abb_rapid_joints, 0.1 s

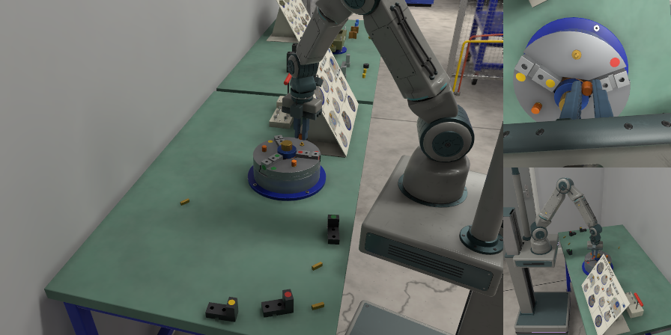R joints -18 28 -37 121 28 39 55, 468 -92 988, 0 0 -100, -100 4 0, 14. Torso joints 595. Base. Camera -47 1029 1679, 44 -71 -55, -86 -51 -4
MoveAbsJ [-18.1,28.5,-37.1,121.4,27.6,38.6,54.6], vmax, fine, tool0;
g_MoveTo 13.8;
Set_torso [594.7];
Set_base [0.0,0.0,0.0];

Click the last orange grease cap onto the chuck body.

MoveAbsJ [-12.2,32.1,-34.6,118.9,29.8,37.7,49.1], vmax, fine, tool0;
g_MoveTo 0.0;
